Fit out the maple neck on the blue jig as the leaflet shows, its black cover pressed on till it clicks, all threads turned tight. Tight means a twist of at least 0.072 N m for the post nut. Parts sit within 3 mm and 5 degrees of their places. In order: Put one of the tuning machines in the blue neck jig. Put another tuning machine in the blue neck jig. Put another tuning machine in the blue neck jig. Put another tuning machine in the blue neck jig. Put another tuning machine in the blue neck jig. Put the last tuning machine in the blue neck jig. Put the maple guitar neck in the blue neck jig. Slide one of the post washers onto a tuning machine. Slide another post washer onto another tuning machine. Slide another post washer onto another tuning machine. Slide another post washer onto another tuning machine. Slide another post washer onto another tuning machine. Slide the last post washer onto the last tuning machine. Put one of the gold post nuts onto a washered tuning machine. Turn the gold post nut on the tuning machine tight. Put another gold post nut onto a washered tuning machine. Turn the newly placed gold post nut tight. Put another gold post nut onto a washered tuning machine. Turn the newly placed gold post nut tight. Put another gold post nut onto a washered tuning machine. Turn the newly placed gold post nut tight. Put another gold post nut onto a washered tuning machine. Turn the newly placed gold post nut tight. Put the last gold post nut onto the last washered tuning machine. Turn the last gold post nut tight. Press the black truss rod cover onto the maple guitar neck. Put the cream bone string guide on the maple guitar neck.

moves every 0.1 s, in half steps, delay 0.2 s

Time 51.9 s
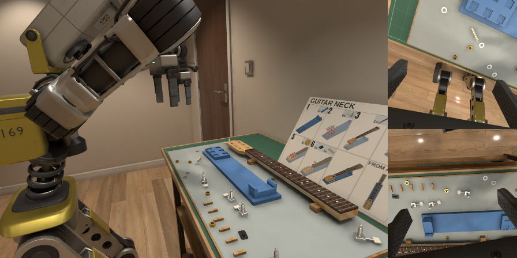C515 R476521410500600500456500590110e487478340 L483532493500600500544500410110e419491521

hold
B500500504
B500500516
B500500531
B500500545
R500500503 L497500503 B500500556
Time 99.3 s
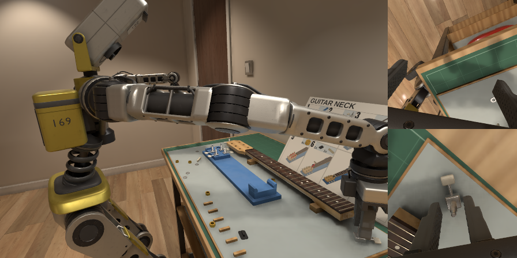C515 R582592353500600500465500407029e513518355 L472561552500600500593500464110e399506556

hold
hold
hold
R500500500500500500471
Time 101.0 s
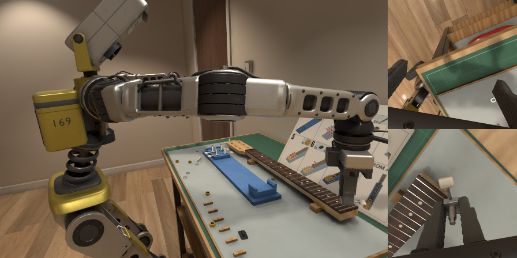C515 R577577364501600500467500406019e508510347 L472561552500600500593500464110e399506556

R459500596500488500500
R457500595501488501500
R457500595501486501500
R459500596501486501500
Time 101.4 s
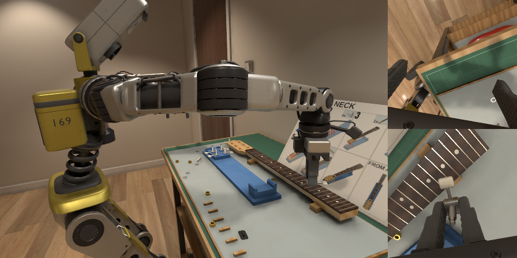C515 R568576386501600499475500403019e508508347 L472561552500600500593500464110e399506556

R459500596500486500500
R457500595500484500500
R457500595501484501500e521488552
R459500594501486501500
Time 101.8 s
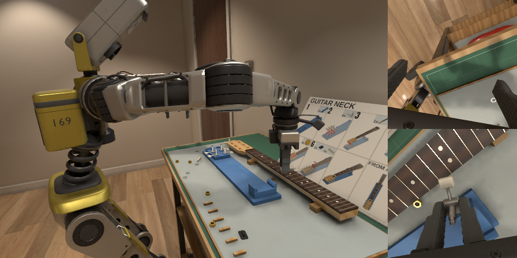C515 R559576407501600500485500401019e512507354 L472561552500600500593500464110e399506556

R459498594500484500500
R457500595500484500500
R457500595500484500500
R457500595501484501500
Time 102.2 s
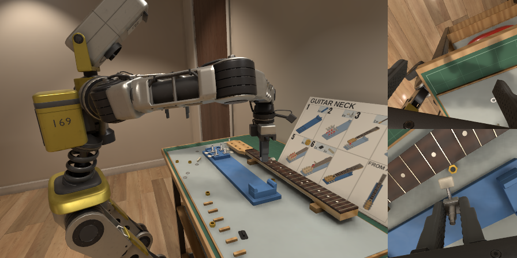C515 R550576428500600500497500400019e517505367 L472561552500600500593500464110e399506556

R457500595501486501500
R459498596501486499500e503494582
R457500595501486499500
R459500594500488500500
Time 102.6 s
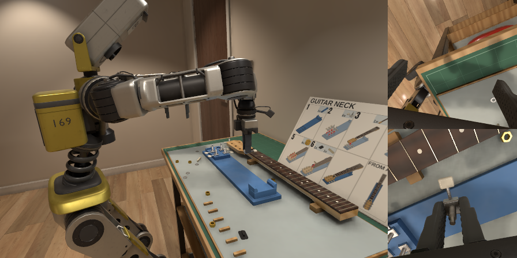C515 R541576450500600500509500400019e520505383 L472561552500600500593500464110e399506556

R459500594501488501500
R459498596503488500500
R457500595500488500500
R457500595500490500500
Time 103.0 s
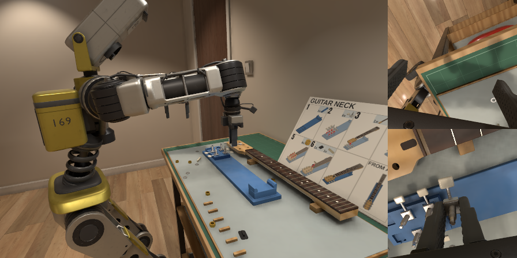C515 R532576471500600500519500402019e519506402 L472561552500600500593500464110e399506556

R460504586501494499500
R467514573501494499500
R479522550
R489530524
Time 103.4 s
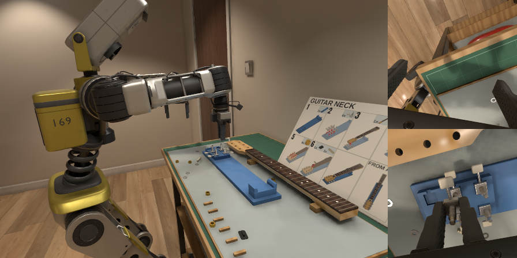C515 R523577492500600500526500403019e512509422 L472561552500600500593500464110e399506556

R500524506
R500512500
R500502500
hold
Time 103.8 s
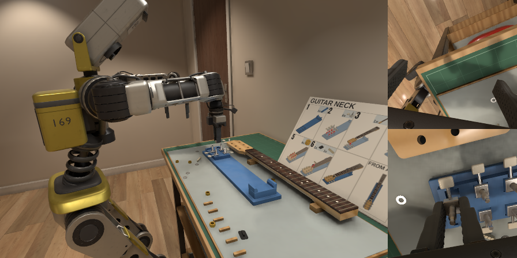C515 R520582499500600500528500404019e508513429 L472561552500600500593500464110e399506556

hold
hold
R499512499
R499524499
R499526499
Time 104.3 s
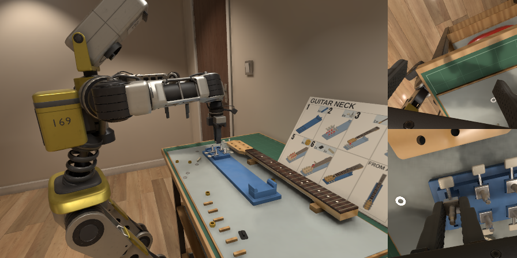C515 R520583499500600500528500404019e508513429 L472561552500600500593500464110e399506556

R499522499
R500518500
R500512500
R500506500
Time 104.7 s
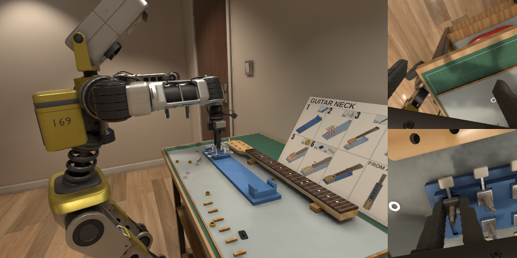C515 R520588499500600500528500404019e508516430 L472561552500600500593500464110e399506556

hold
hold
R500502500500500500510
hold
hold
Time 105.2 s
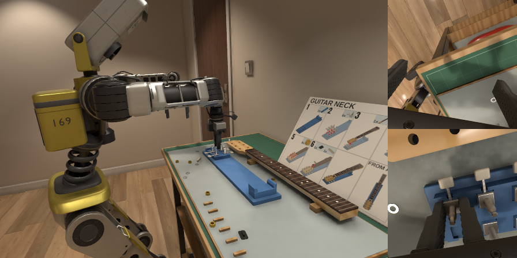C515 R520589499500600500528500404019e508517430 L472561552500600500593500464110e399506556

hold
R500492500
R500474500
R500452500
R500438500
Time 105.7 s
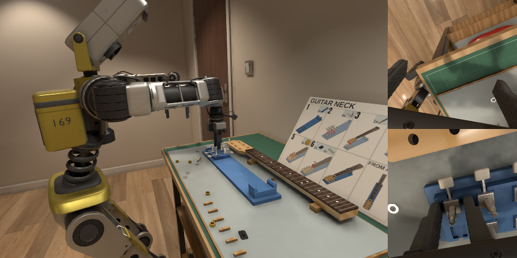C515 R520589499500600500528500404029e508516430 L472561552500600500593500464110e399506556

R500438500
R500446500
R500464500
R500484500
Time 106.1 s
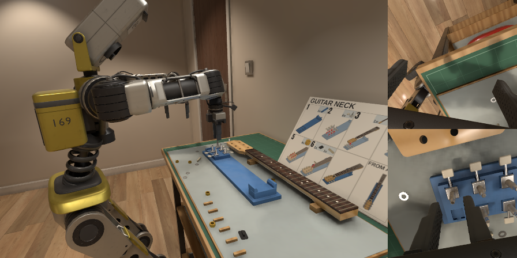C515 R520576499500600500528500404029e509510428 L472561552500600500593500464110e399506556

hold
hold
B500500499
B500500491
B500500476
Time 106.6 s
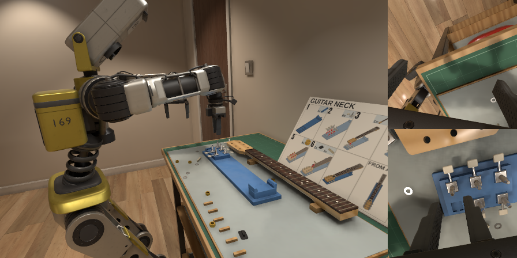C515 R520571499500600500528500404029e509507428 L472561552500600500593500464110e399506556

R503502497 L503500497 B500500459
B500500446
B500500439
B500500436
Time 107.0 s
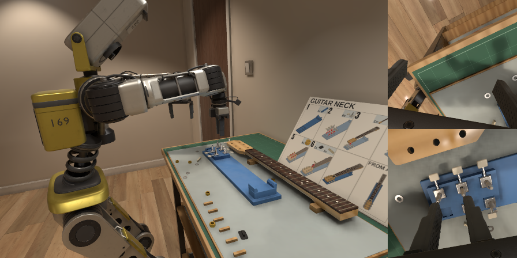C515 R525572491500600500521500402029e509507421 L480561547500600500591500458110e408506556

L500500500 B500500438
B500500445
B500500457
B500500473
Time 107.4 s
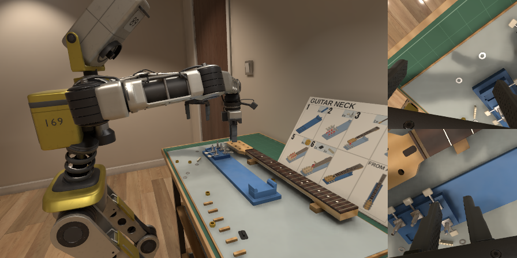C515 R535572466500600500502500400029e505507401 L502561530500600500581500441110e433506553

L500500503 B500500489
R500500503 L498500504500500500500
hold
hold
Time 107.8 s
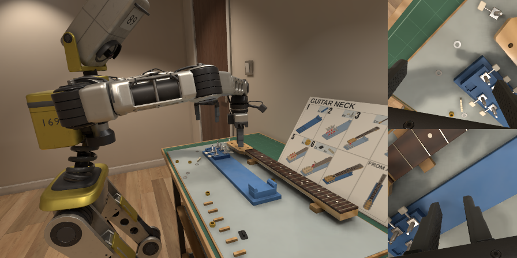C515 R538572454500600500492500400029e502507392 L511561521500600500575500434110e444506550

hold
R496498481 L513508502500490500460
R494494462 L528518504500476500460
R492492442 L544528503500456500460
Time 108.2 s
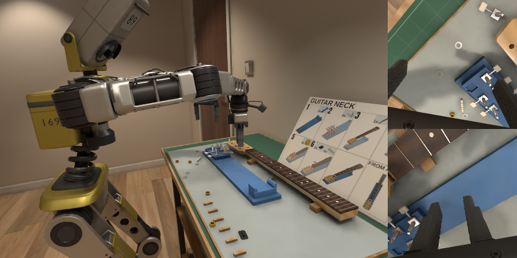C515 R538572455500600500493500400029e502507392 L510561521500600500575500434110e444506550

R490490428 L554534505500438500460
R489488415 L558538506500426500470
R486488406 L559538505501420499500
R483486403 L558538506501416499500
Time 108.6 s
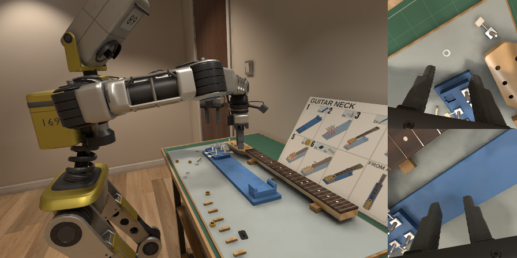C515 R535570443500600500493501400029e504504379 L519567522500600500592500461030e451508545

R485486402 L556540507501416499500
R485486402 L552544506500426500500
R485488402 L545546504500438497500
R485486402 L532538502500456497500
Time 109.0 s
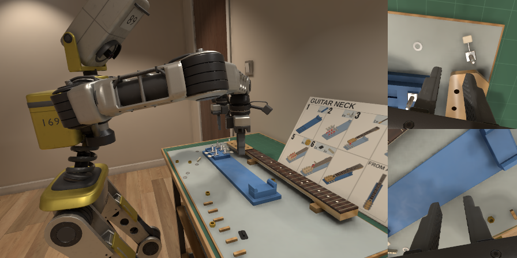C515 R532567422501600501493501400029e501502357 L532575523499600500597501523029e462513536

R483486403e457494419 L521528502501474499500
R483488403e452496422 L511514500501488499500
R485488405e449502428
R486486412
